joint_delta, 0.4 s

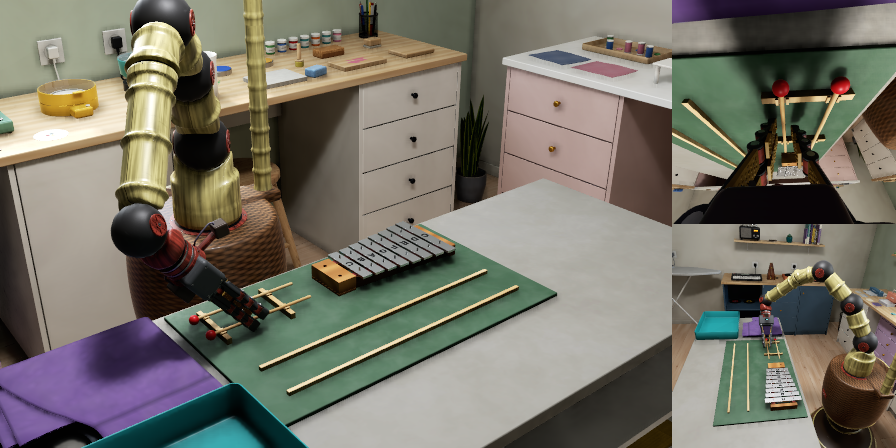R joints 36 31 10 89 32 78 39, 549 -199 40, 0 64 -77, -100 0 1, 22. Torso joints 30. Base. Camera 1610 -793 789, -72 54 -44, 60 80 -1

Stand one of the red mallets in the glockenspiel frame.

R500501501500500498499478 B500500500
